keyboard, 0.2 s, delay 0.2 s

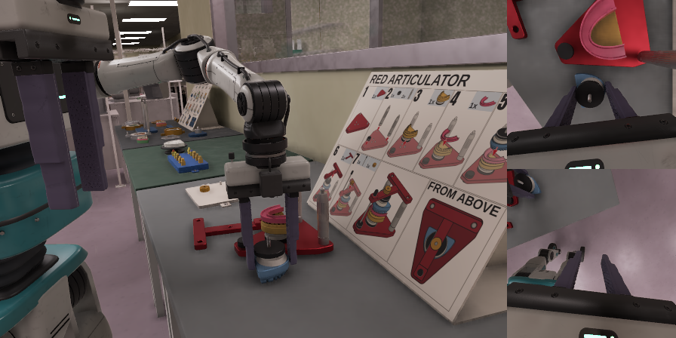R -177 100 355, 0 100 0, -13 0 -99, 43. L 10 307 579, 0 100 1, 99 0 14, 59. Base. Camera 1238, -2 25 97, 100 7 0

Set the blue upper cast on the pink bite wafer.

L> a8 r24 w7 e15 x4
